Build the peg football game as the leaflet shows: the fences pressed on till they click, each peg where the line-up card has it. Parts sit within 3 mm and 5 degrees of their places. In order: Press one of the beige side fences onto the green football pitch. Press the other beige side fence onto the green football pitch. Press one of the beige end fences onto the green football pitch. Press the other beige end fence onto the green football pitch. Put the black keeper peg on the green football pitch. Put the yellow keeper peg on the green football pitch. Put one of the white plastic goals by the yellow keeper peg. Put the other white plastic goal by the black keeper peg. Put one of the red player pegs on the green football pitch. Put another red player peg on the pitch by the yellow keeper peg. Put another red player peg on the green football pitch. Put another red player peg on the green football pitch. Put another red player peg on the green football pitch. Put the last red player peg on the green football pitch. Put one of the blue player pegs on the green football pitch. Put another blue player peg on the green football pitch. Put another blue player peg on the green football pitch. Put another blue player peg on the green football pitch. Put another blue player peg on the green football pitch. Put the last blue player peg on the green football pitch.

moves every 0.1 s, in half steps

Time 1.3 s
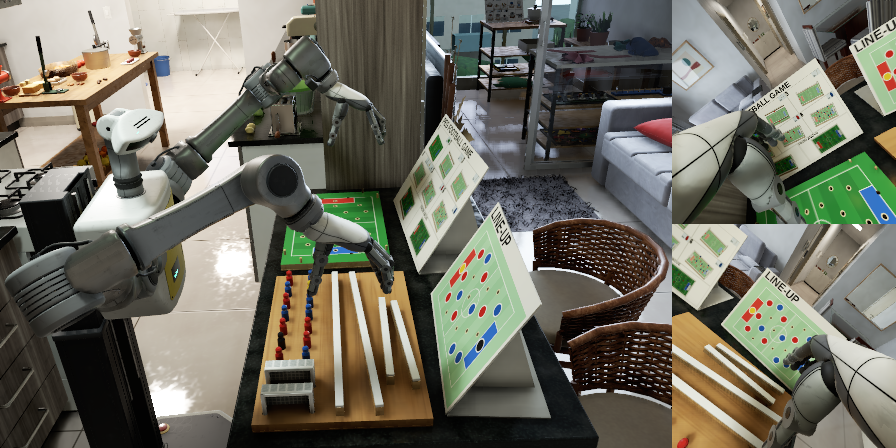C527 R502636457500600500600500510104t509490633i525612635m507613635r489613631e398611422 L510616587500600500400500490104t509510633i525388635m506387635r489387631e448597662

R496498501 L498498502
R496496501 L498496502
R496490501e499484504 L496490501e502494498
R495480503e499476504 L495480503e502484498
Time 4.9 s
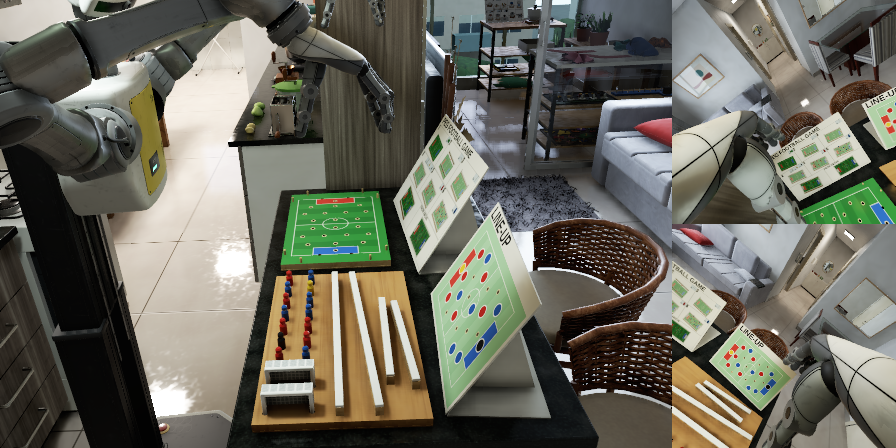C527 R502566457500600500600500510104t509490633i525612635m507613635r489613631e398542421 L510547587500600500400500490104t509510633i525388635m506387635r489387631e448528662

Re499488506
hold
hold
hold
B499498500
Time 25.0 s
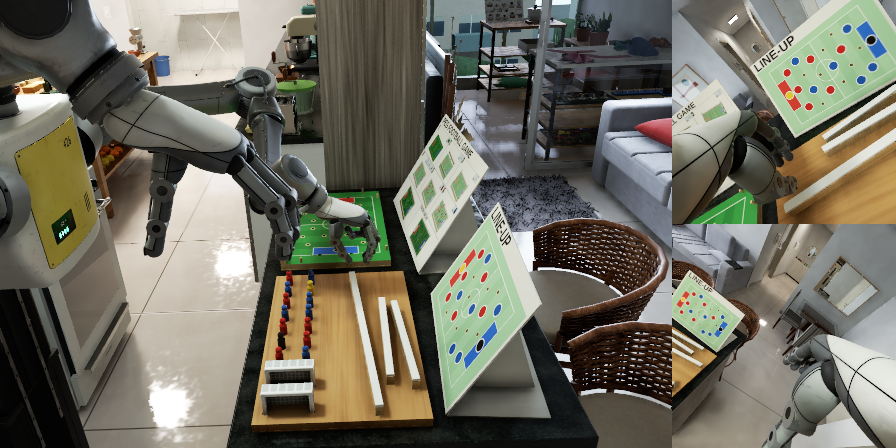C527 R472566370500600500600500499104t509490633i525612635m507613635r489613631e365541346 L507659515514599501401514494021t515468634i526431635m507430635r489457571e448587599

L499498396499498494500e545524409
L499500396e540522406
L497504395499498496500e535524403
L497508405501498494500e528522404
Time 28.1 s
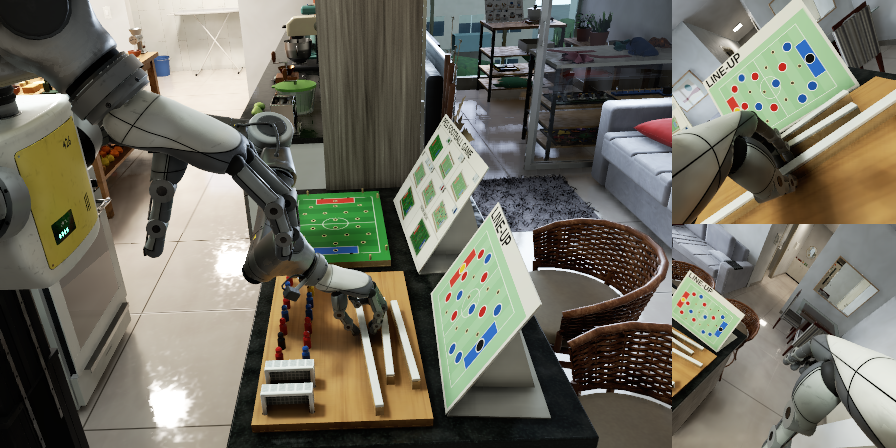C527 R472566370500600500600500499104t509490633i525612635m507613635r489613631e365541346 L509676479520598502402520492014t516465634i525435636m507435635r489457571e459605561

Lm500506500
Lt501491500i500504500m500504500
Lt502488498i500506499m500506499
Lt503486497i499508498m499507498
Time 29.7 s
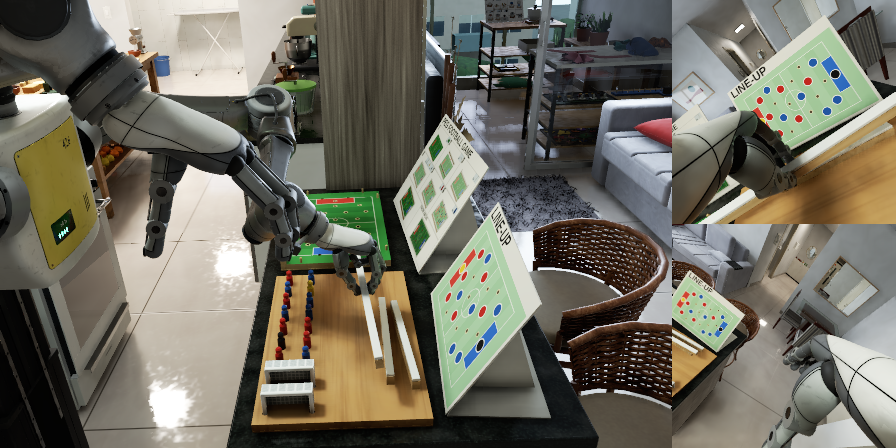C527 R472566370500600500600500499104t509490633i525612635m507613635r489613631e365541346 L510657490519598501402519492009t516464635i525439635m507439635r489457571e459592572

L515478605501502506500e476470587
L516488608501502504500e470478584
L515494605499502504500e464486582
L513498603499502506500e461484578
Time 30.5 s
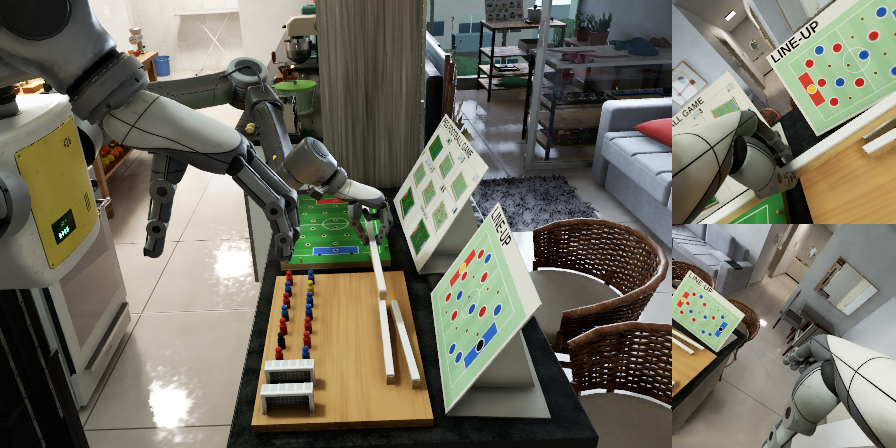C527 R472566370500600500600500499104t509490633i525612635m507613635r489613631e365541346 L517656536511599500401511495009t516464635i525439635m507439635r489457571e442583607

L513500605499502506500e457482550
L515500605501502504500e458486546
L517498606501502504500e461484539
L513500603499502504500e464482533
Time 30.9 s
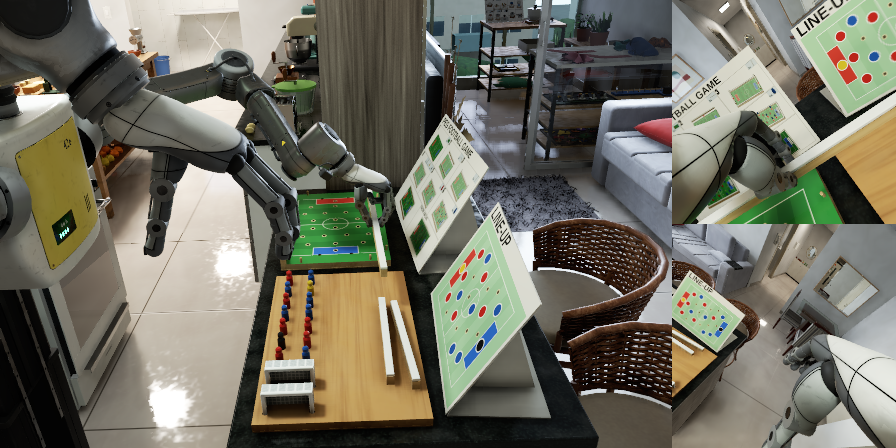C527 R472566370500600500600500499104t509490633i525612635m507613635r489613631e365541346 L521657559507600500400507497009t516464635i525439635m507439635r489457571e432579618

L513498603499502504500e468480528
L513500605499502504500
L515502605499500504500
L515504605501500504500
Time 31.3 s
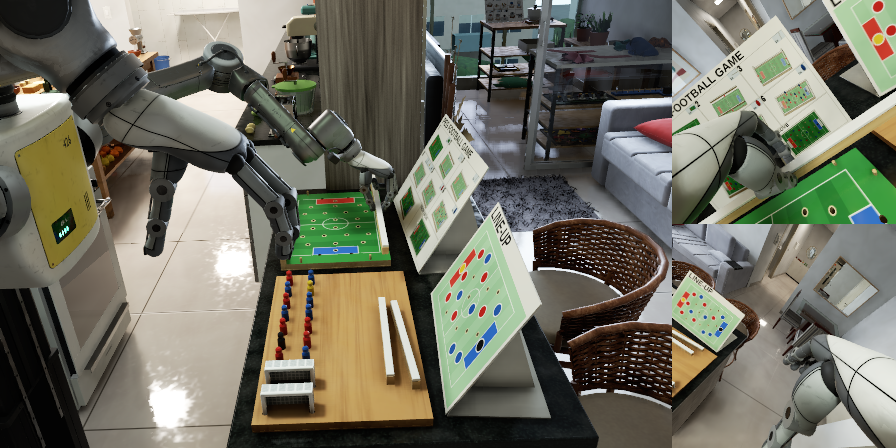C527 R472566371500600500600500499104t509490633i525612635m507613635r489613631e365541346 L524657582503600500400503498009t516464635i525439635m507439635r489457571e425576624

L514514601501502504500
L513522595e500496500
L510530580502500502500e507504495
L506536558502500502500
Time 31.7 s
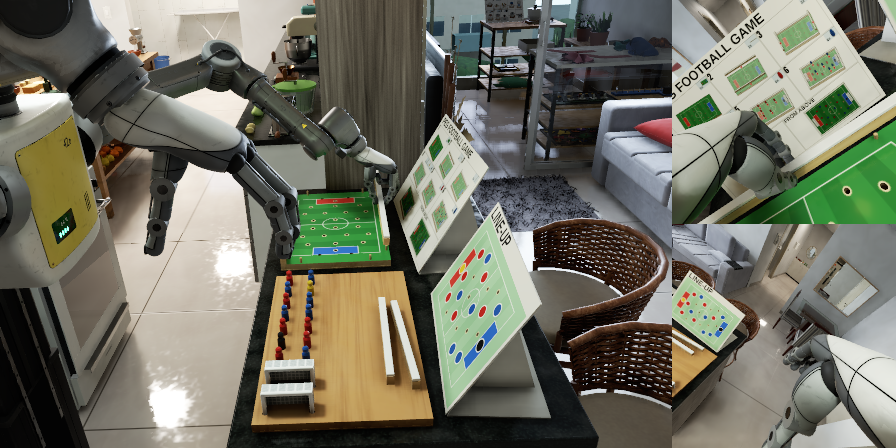C527 R472566371500600500600500499104t509490633i525612635m507613635r489613631e365541346 L527663601500600500400500500009t516464635i525439635m507439635r489457571e423575625

L501540533
L500536512
L497520504
L498504502
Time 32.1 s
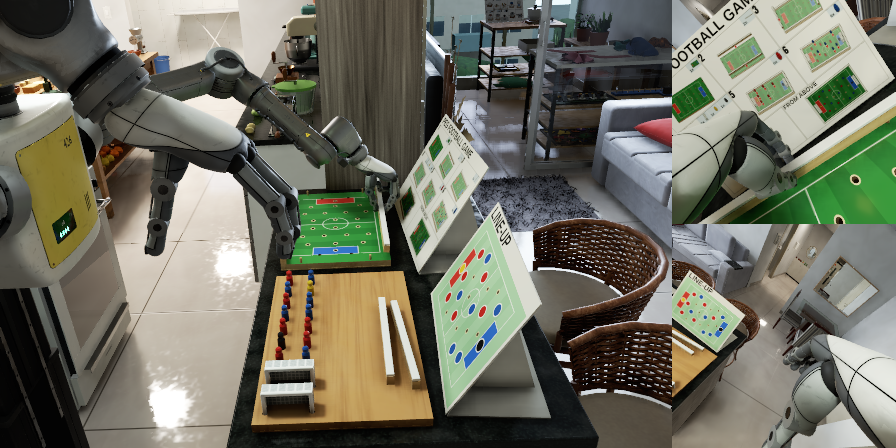C527 R472566371500600500600500499104t509490633i525612635m507613635r489613631e365541346 L527670604500600500400500500009t516464635i525439635m507439635r489457571e424579625

hold
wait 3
L498498498
hold
L496498497
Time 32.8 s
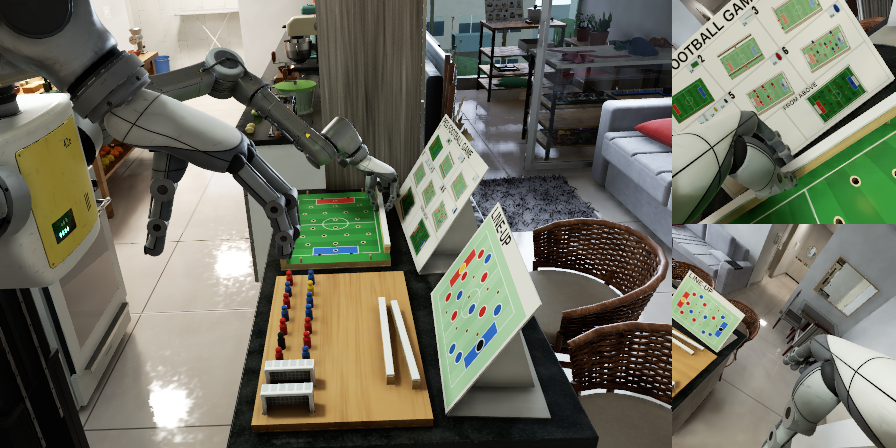C527 R472566371500600500600500499104t509490633i525612635m507613635r489613631e365541346 L527670604500600500400500500009t516464635i525439635m507439635r489457571e425580625

hold
hold
hold
L498498502498500498500
L498500502499500496500
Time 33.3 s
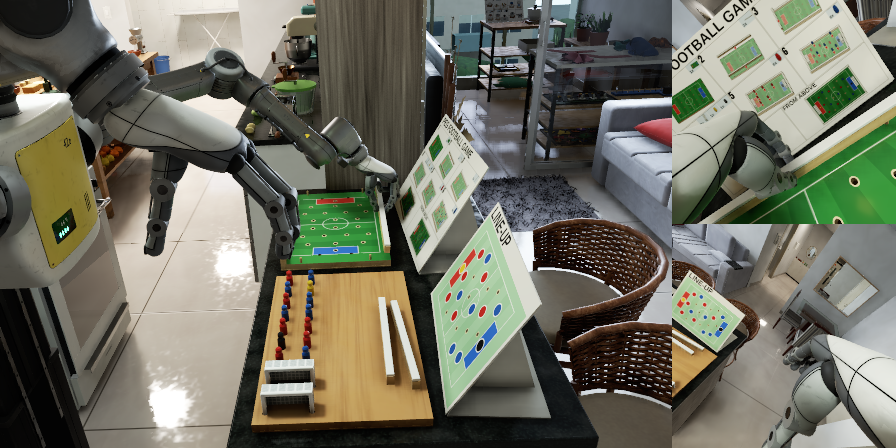C527 R472566371500600500600500499104t509490633i525612635m507613635r489613631e365541346 L527670604501600500400501500009t516464635i525439635m507439635r489457571e424580625

L498502502499500496500
L496502499
L498504500
L498508500
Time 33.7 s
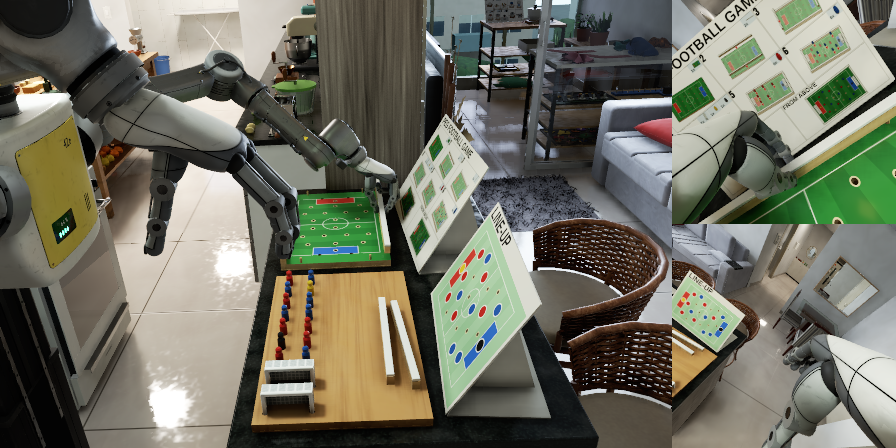C527 R472566371500600500600500499104t509490633i525612635m507613635r489613631e365541346 L527671604503600499400503499009t516464635i525439635m507439635r489457571e424581626

L498510500
L496508499
L496504499
hold
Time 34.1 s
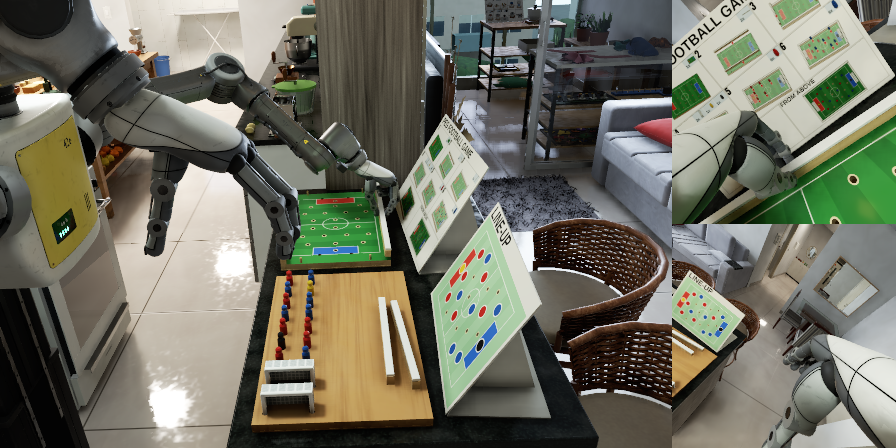C527 R472566371500600500600500499104t509490633i525612635m507613635r489613631e365541346 L527673604503600499400503500009t516464635i525439635m507439635r489457571e424583625

hold
L498506502t501489497i500503499m500503499
L498514502t503471489i498511496m499511495r500500498
L498518500t506455477i496520491m498519489r500500497
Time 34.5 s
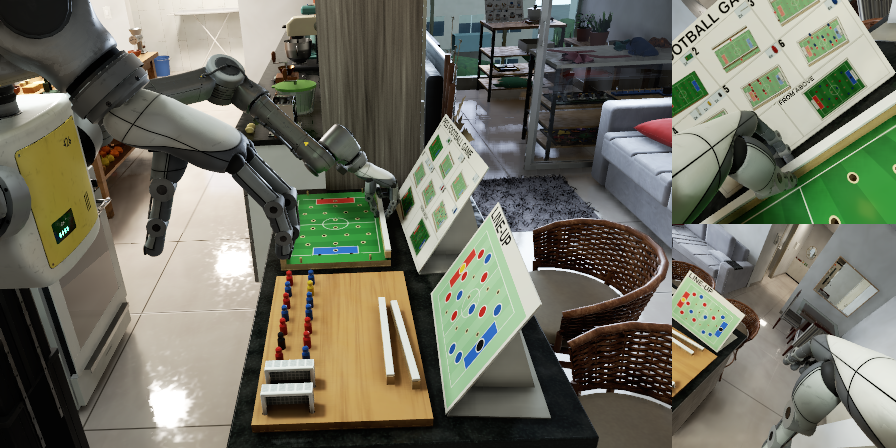C527 R472566371500600500600500499104t509490633i525612635m507613635r489613631e365541346 L527675604503600499400503500009t516464635i525439635m507439635r489457571e424584625

L498516500t507450472i495523489m498522487r500500497
L496520499t507450471r500500497
L498526500t507451472r500500497
L498528500t507451472i494521489m498521488r500500497
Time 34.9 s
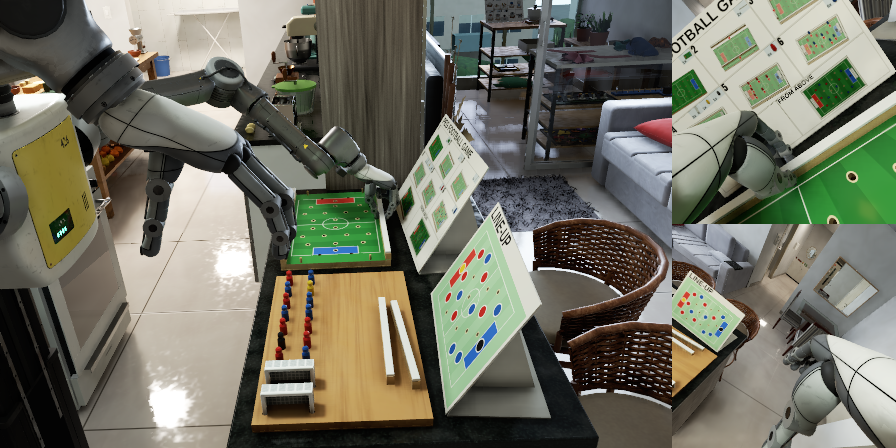C527 R471566370500600500600500499104t509490633i525612635m507613635r489613631e365541346 L527676604504600499400504499007t516463635i527440635m507440634r489456566e425586625

Lt507451472r500499497
Lt507451472i493521490r500499497
Lt507451472r500499497
L498522500t507451472i492520490
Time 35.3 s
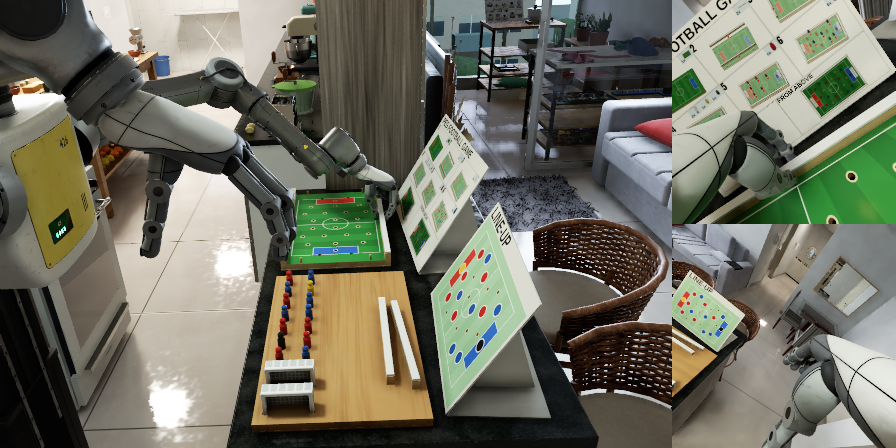C527 R471566370500600500600500499104t509490633i525612635m507613635r489613631e365540346 L527676604503600500400503499007t516464635i529441635m506440634r489455562e425586625

L498514500t507451472r500499498
L498504500t507451472
L498496502t507451472i494521490r500498499
L498492500t507451472
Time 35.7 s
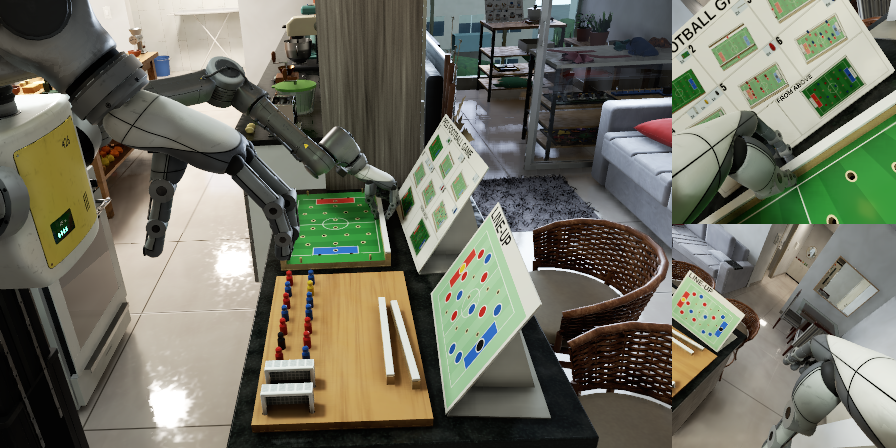C527 R472566371500600500600500499104t509490633i525612635m507613635r489613631e365541346 L527676604502600499400502500007t516463635i525440635m506440634r489454560e424585625

L498492500t507451472i496522489
Lt507451472
Lt507451472
Lt507451472
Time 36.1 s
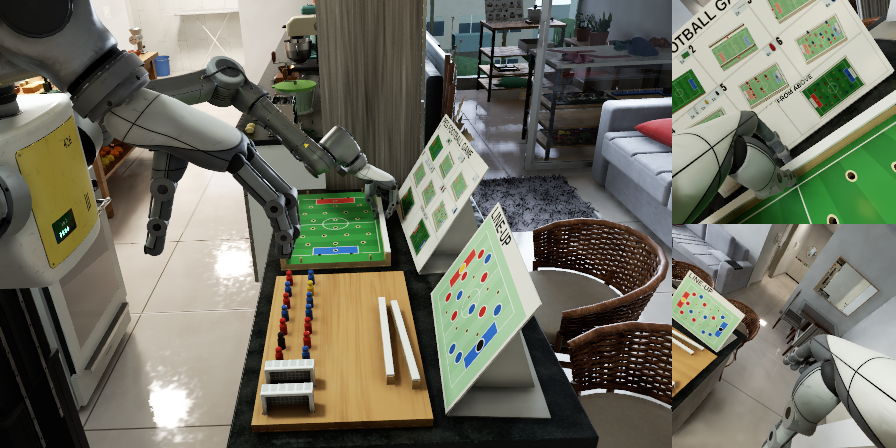C527 R472566371500600500600500499104t509490633i525612635m507613635r489613631e365541346 L527676604502600499400502500007t516463635i523440635m506440634r489453560e424585625

Lt504461482i499517493m499516491
L498496500t501486496i500506498m500506498
L498498500t500501500i499500500m501500500
Li498499500m501499500
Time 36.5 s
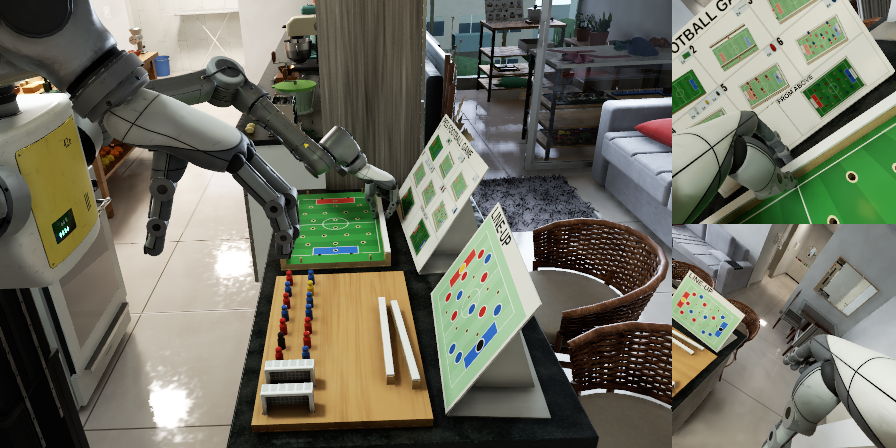C527 R472566371500600500600500499104t509490633i525612635m507613635r489613631e365541346 L528675604503600499400503500011t516466635i523439635m507439635r489453560e424585625

Li499499500
Lt500499499i500499499m500499499
Lt500501499i500497499m500497499
Lt499505499i501493500m500492500r500501503
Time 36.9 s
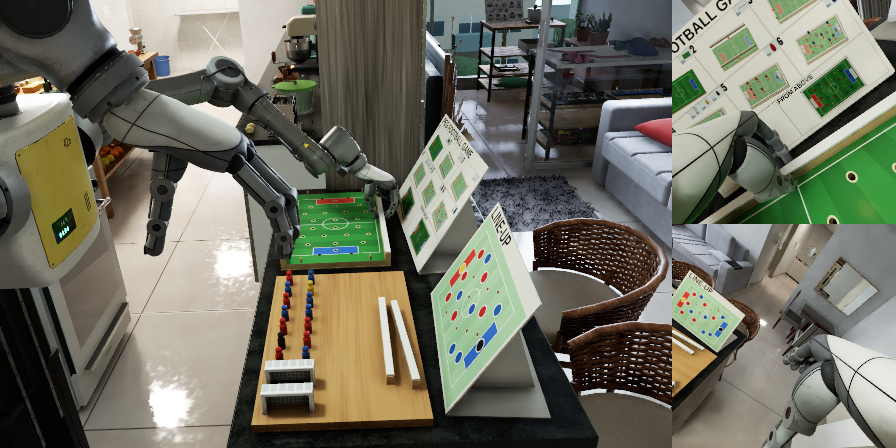C527 R472566371500600500600500499104t509490633i525612635m507613635r489613631e365541346 L527676604503600499400503500015t516467635i523436634m507436634r489453560e424585625

Li501493501m500494501r500503506
Lt500501500i502496501r500503507
Lt500498500r500502507
hold
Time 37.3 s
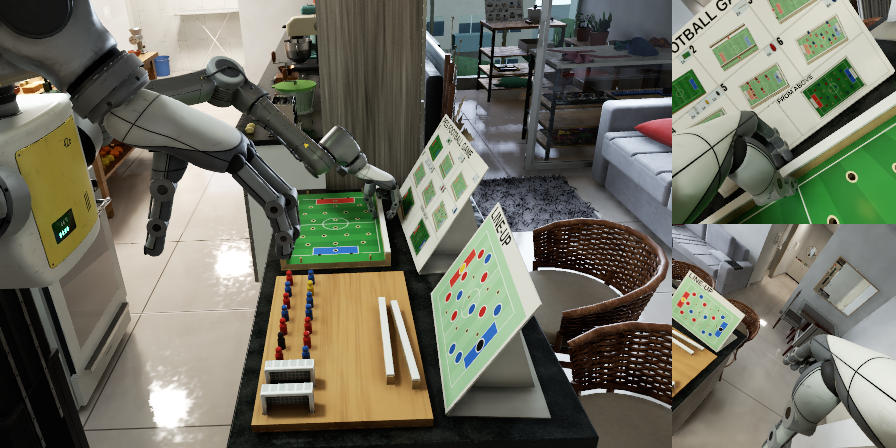C527 R472566371500600500600500499104t509490633i525612635m507613635r489613631e365541346 L527676604503600499400503500022t515469634i525431635m507431635r489457569e424585625

Lr500500503
Lt500499500
hold
L498496500
L498474500e503480496
L496446497e502462498
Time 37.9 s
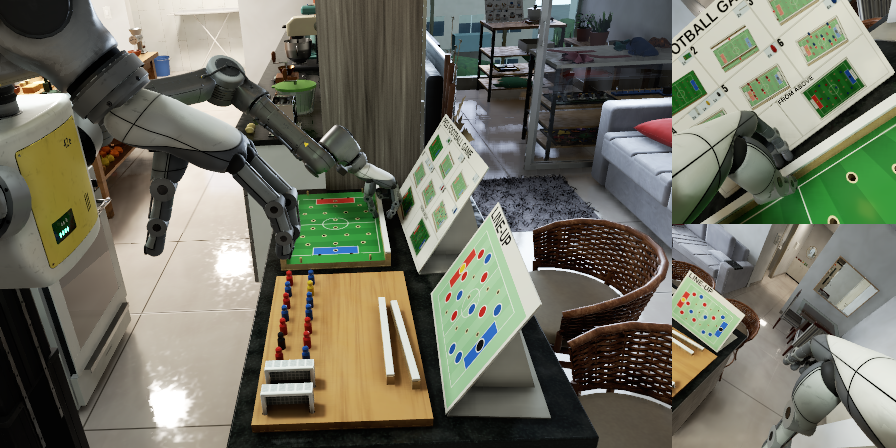C527 R472566371500600500600500499104t509490633i525612635m507613635r489613631e365541346 L528674604503600499400503500021t515468634i525431635m507431635r489457571e424583625

L497432473500498500500e503458496
L498432442500498502500i501500500e513462488
L497450418501500506500e523476480
L500466402501500506500e532484472
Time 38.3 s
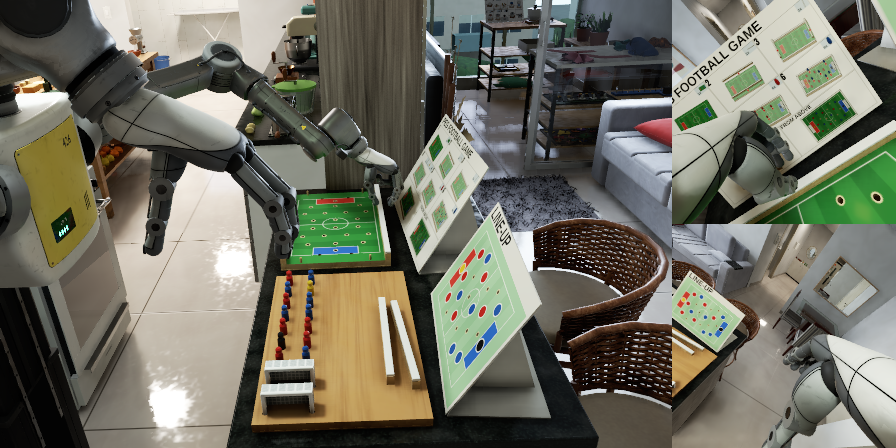C527 R472566371500600500600500499104t509490633i525612635m507613635r489613631e365541346 L527660593501600499400501499021t515468634i526431635m507431635r489457571e425575624

L499484396501498506500e542494464
L499492396e545502460
L499496396499500504500
L497498397499500506500
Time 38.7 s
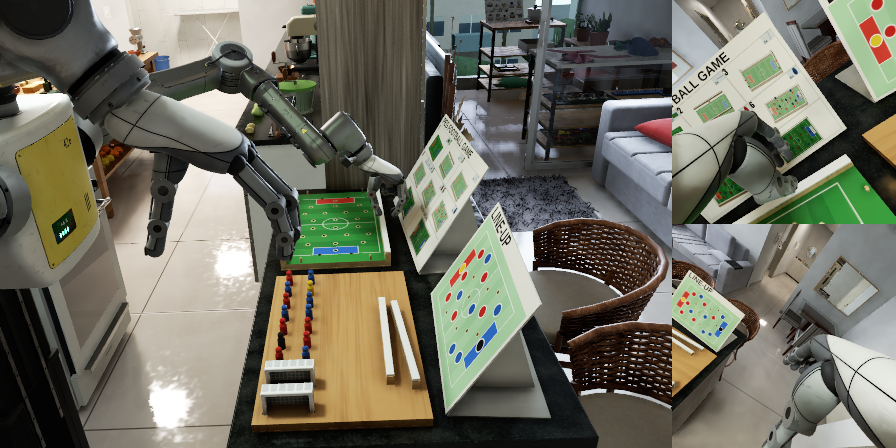C527 R472566370500600500600500499104t509490633i525612635m507613635r489613631e365541346 L528658570498600499400498498021t515468634i526431635m507431635r489457571e433575617

L497498395501498506500
L497498395501498506500e551506441
L499498396499500506500e550504437
L499498396499500504500e549506433
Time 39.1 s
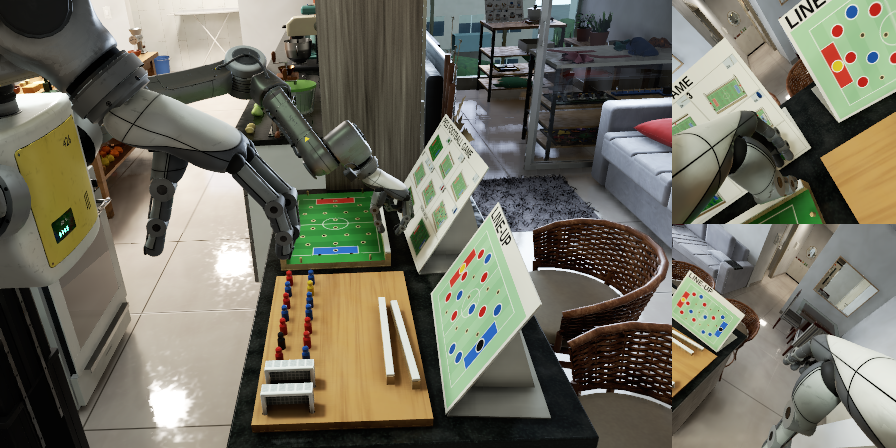C527 R472566370500600500600500499104t509490633i525612635m507613635r489613631e365541346 L528658547493600499400493497021t515468634i526431635m507431635r489457571e444576605

L499500398499498504500e548506426
L497500397501498504500e545504423
L497498397501500504500
L499496398499500504500
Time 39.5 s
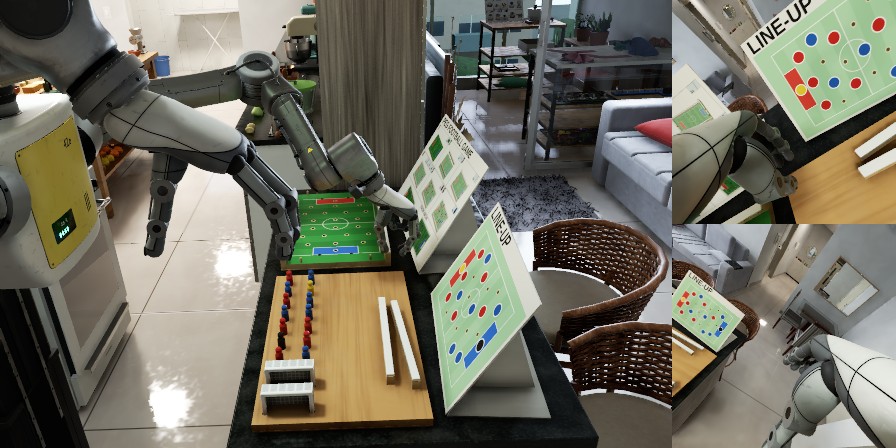C527 R472566370500600500600500499104t509490633i525612635m507613635r489613631e365541346 L528659523489599500401489496021t515468634i526431635m507431635r489457571e453577589

L499498398499498506500
L499498398e531504408
L497498399499500504500
L497498399499500504500
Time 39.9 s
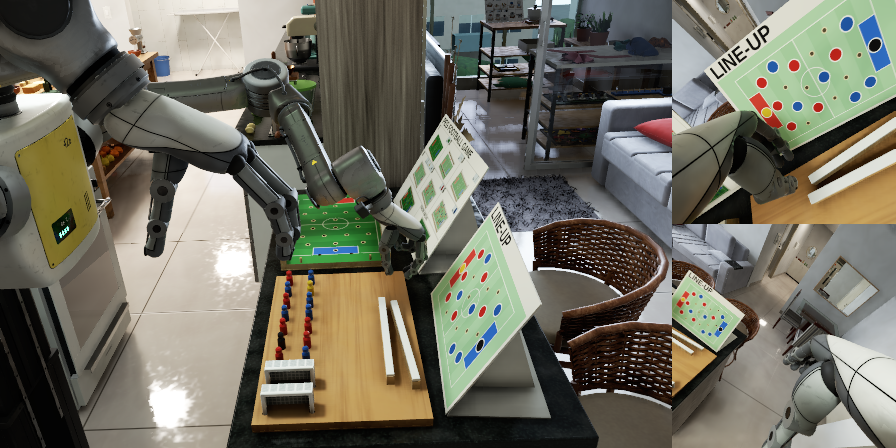C527 R472566370500600500600500499104t509490633i525612635m507613635r489613631e365541346 L528658500485599499401485495021t515468634i526431635m507431635r489457571e460578571

L497502399499498504500
L498506400499498504500
L498510412499500504500e508518404
L497514426500500502500e502514413
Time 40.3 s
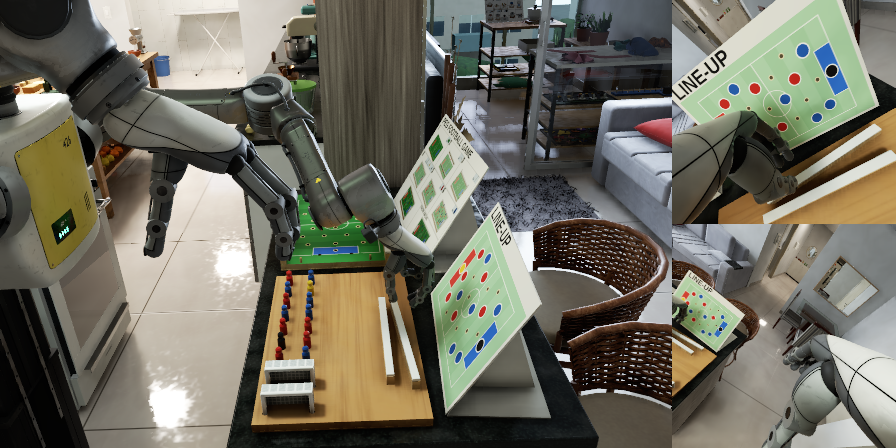C527 R472566370500600500600500499104t509490633i525612635m507613635r489613631e365541346 L528660478481598499402481494021t515468634i526431635m507431635r489457571e463582550

L498518449500498500500e497522434
L496522469
L497516487
L496506497
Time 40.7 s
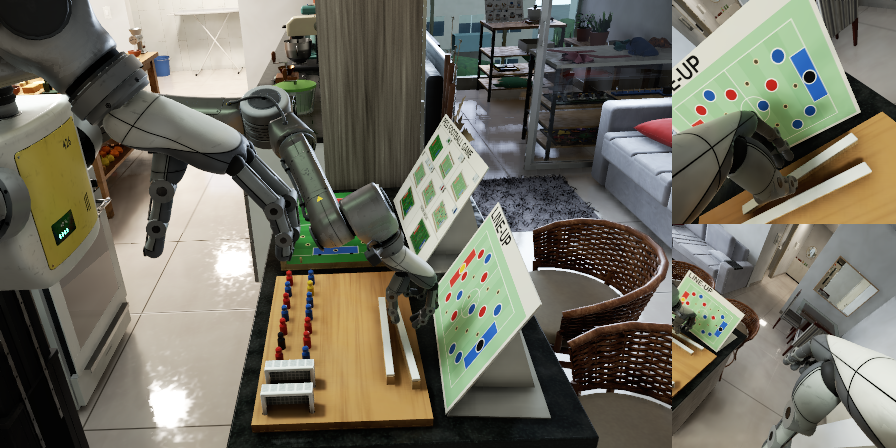C527 R472566370500600500600500499104t509490633i525612635m507613635r489613631e365541346 L528665469480598499402480493021t515468634i526431635m507431635r489457571e462586540

hold
hold
hold
hold
